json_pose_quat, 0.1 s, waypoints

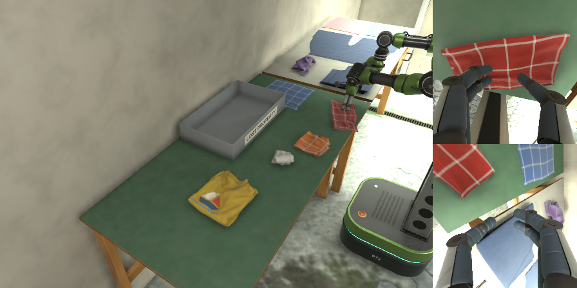R 417 -145 128, 59 6 -80, 79 -22 57, 30, tips 0 -24 145, 12 23 147, -12 23 147. L 395 56 64, 8 -1 -100, 21 -98 3, 42, tips 0 30 146, 12 -29 147, -12 -29 147. Base. Camera 31 1598 1004, 48 -61 -62, -80 -59 -4
{"right": {"position": [0.417, -0.145, 0.128], "rotation": [0.174, 0.737, 0.599, 0.261], "gripper": 0.030, "thumb": [0.000, -0.024, 0.145], "index": [0.012, 0.023, 0.147], "middle": [-0.012, 0.023, 0.147]}, "left": {"position": [0.395, 0.056, 0.064], "rotation": [0.008, 0.993, 0.108, 0.040], "gripper": 0.042, "thumb": [0.000, 0.030, 0.146], "index": [0.012, -0.029, 0.147], "middle": [-0.012, -0.029, 0.147]}, "base": [0.000, 0.000, 0.000]}

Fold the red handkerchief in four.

{"right": {"position": [0.418, -0.151, 0.132], "rotation": [0.174, 0.747, 0.590, 0.252], "middle": [-0.012, 0.024, 0.147]}, "left": {"position": [0.398, 0.050, 0.046], "rotation": [0.001, 0.979, 0.204, 0.001]}}
